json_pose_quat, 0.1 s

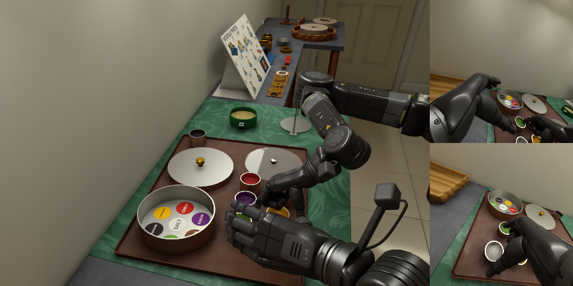R 459 -28 101, 13 28 -95, 91 -41 0, 72, tips 15 -12 123, 15 106 124, 6 43 74, -10 40 66, -21 39 60. L 501 122 260, 13 -86 -50, -97 0 -24, 96, tips 15 12 123, 21 -106 124, 4 -106 125, -13 -107 122, -28 -104 102. Camera 565 547 676, 4 -84 -54, -100 -5 -1
{"right": {"position": [0.459, -0.028, 0.101], "rotation": [0.083, -0.829, -0.537, -0.132], "gripper": 0.072, "thumb": [0.015, -0.012, 0.123], "index": [0.015, 0.106, 0.124], "middle": [0.006, 0.043, 0.074], "ring": [-0.010, 0.040, 0.066], "little": [-0.021, 0.039, 0.060]}, "left": {"position": [0.501, 0.122, 0.260], "rotation": [0.269, 0.569, -0.653, 0.421], "gripper": 0.096, "thumb": [0.015, 0.012, 0.123], "index": [0.021, -0.106, 0.124], "middle": [0.004, -0.106, 0.125], "ring": [-0.013, -0.107, 0.122], "little": [-0.028, -0.104, 0.102]}}

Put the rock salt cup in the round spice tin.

{"right": {"position": [0.457, -0.028, 0.087], "gripper": 0.064, "thumb": [0.015, -0.005, 0.124], "index": [0.015, 0.099, 0.125], "middle": [0.006, 0.043, 0.075]}, "left": {"position": [0.500, 0.122, 0.260], "rotation": [0.268, 0.569, -0.654, 0.421]}}
